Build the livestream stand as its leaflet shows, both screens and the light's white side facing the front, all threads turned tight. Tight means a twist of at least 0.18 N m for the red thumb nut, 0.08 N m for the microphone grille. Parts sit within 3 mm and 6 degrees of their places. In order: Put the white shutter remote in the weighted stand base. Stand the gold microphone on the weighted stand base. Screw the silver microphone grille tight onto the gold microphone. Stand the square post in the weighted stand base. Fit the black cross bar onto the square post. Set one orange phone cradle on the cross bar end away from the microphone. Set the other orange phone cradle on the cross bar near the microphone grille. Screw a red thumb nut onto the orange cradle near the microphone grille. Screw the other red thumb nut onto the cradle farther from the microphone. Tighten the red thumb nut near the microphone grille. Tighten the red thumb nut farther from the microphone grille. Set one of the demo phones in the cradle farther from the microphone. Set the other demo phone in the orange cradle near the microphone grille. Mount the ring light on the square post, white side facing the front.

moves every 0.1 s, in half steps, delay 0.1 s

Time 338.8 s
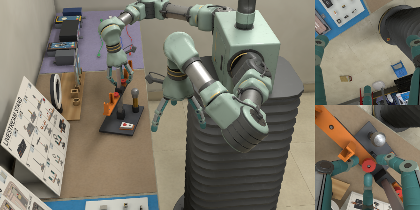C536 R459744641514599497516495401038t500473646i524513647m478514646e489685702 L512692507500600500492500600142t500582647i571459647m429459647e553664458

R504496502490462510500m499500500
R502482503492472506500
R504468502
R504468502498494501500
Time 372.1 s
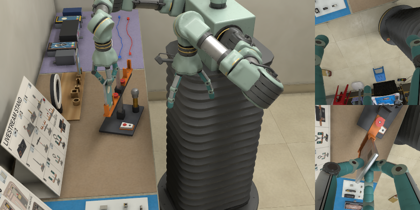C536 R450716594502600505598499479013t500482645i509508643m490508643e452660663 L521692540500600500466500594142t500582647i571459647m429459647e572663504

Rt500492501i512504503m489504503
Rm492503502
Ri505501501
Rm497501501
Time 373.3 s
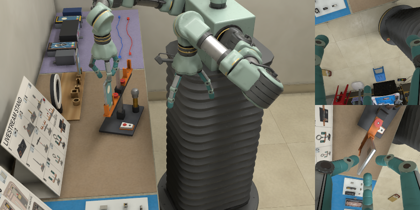C536 R449707596502600505598499480036t500474647i522513646m478513647e453654664 L521692540500600500466500594142t500582647i571459647m429459647e572663504

R460478602498494501500
R452498622498492501500
R447514633497492500500
R446522634499492498500e476524622
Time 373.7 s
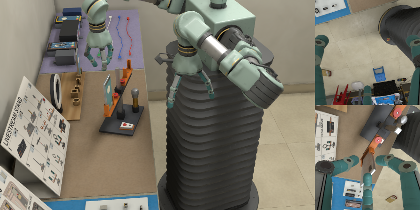C536 R442705613501600504599500484036t500474647i522513646m478513647e449652682 L521692540500600500466500594142t500582647i571459647m429459647e572663504

R447526633500492500500
R449528632500492500500
R449528632500492500500
R448528635500492500500
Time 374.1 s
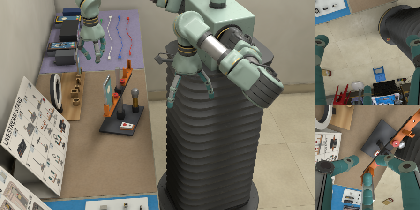C536 R433710635501600503599499488036t500474647i522513646m478513647e447656702 L521692540500600500466500594142t500582647i571459647m429459647e573663504

R447528636498490501500
R446528634498490501500
R446528634498492501500
R447528633500492500500
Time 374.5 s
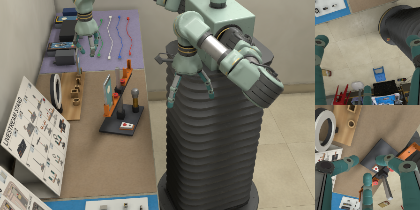C536 R423715656501600502600499494036t500474647i522513646m478513647e449659721 L521692540500600500466500594142t500582647i571459647m429459647e573663504

R447526633500492500500
R447526633500492500500
R447526633498492501500
R447528633498492501500
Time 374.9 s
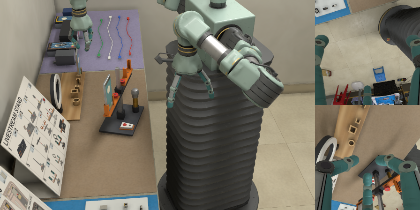C536 R414720678501600502600499498036t500474647i522513646m478513647e454663735 L521692540500600500466500594142t500582647i571459647m429459647e573663504

R447528633498492501500
R447530633498492501500
R448532630500490500500
R450538626501490502500
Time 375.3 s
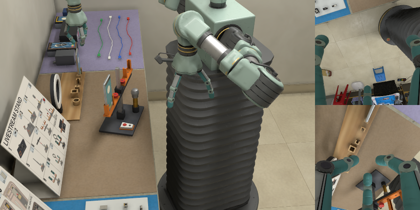C536 R405725699501600500600499503036t500474647i522513646m478513647e459666745 L521692540500600500466500594142t500582647i571459647m429459647e573663504

R455550613501492502500
R462560595500492503500
R477566565
R489562537
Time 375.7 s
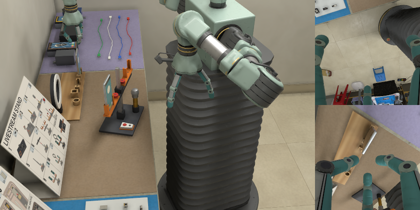C536 R398734716500600500600500508036t500474647i522513646m478513647e460671748 L521692540500600500466500594142t500582647i571459647m429459647e573663504

R498542514500498500500
hold
hold
hold
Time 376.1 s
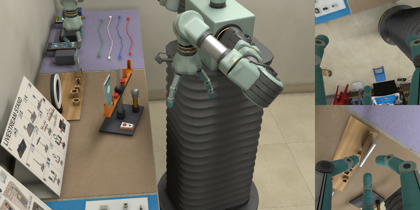C536 R397740717501600500600499508036t500474647i522513646m478513647e460674749 L521692540500600500466500594142t500582647i571459647m429459647e573663504

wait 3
R502498499
R502496496
hold
R503496498
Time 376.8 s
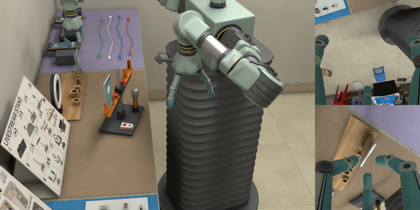C536 R397740717501600500600499508036t500474647i522513646m478513647e460674748 L521692540500600500466500594142t500582647i571459647m429459647e573663504

hold
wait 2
R502508503
R503520505500500503500
R503536505
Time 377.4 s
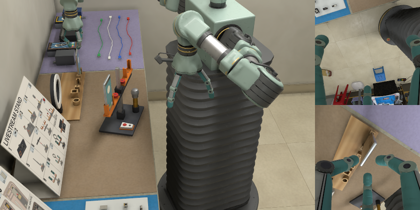C536 R397741717500600500600500508036t500474647i522513646m478513647e460675749 L521692540500600500466500594142t500582647i571459647m429459647e573663504

R503544505
R504548502
R504546502
R503538500
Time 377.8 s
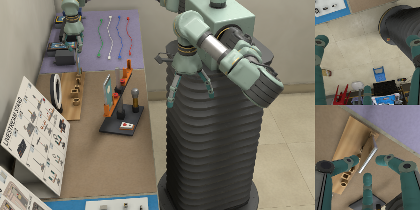C536 R397748718500600500600500508036t500474647i522513646m478513647e460678749 L521692540500600500466500594142t500582647i571459647m429459647e573663504

R502528499
R502516499
hold
R503502500
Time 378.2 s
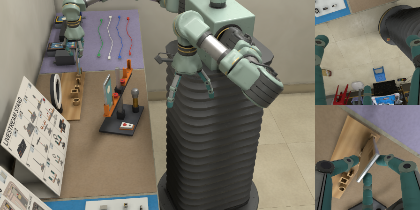C536 R397753717499600500600501508036t500474647i522513646m478513647e460680749 L521692540500600500466500594142t500582647i571459647m429459647e573663504

hold
Rt500504500i497498500m503498500
Rt500512500i490494500m510494500
Rt500512500m510494500
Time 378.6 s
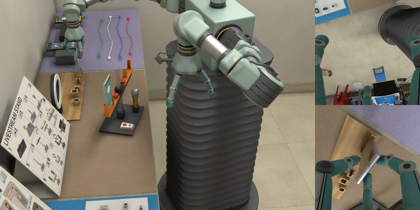C536 R397753717499600500600501508032t500476647i521512646m479512647e460680749 L521692540500600500466500594142t500582647i571459647m429459647e573663504

Rt500511500i490494500m510494500
R503496500t500508497i490495495m510494495
Rt500518489i477487484m523487484
Rt500528480i469481472m531481471
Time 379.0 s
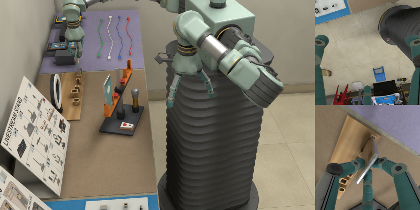C536 R397753717499600500600501508008t500486647i509507645m491507645e460680749 L521692540500600500466500594142t500582647i571459647m429459647e573663504

Rt500529479i474481475m526481474
Rt500529479i472481473m528481472
Rt500528480
hold
